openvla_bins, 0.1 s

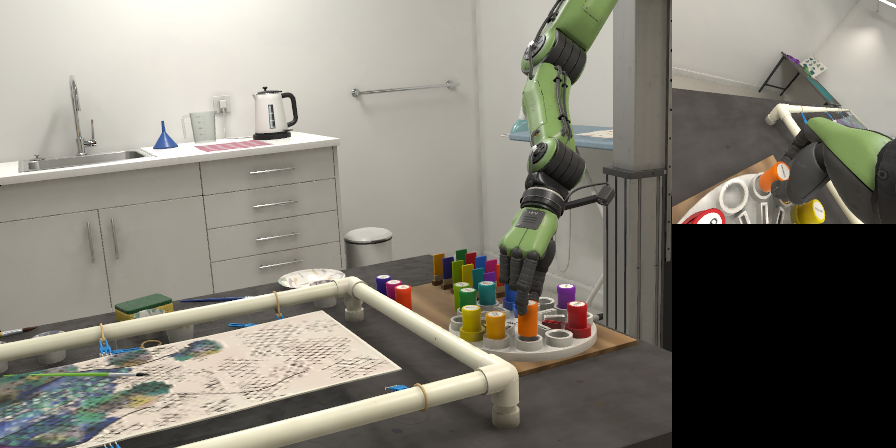R 279 115 1104, -6 98 17, -58 11 -81, 13, tips 15 27 124, 15 66 125, 6 45 63, -10 43 56. Base. Camera 450, -7 -98 -21

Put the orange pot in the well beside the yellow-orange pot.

128 129 129 131 137 126 0 128 128 128 128 128 128 128 128 128 128 128 128 128 128 128
